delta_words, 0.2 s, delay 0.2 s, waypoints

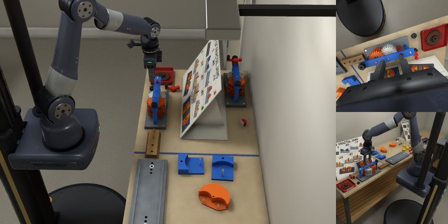R -90 1049 1409, 1 100 0, 6 0 100, 40. Base. Camera 2022, -2 67 75, 100 2 0

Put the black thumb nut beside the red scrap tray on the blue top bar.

R away 50 ccw 41 B500500500
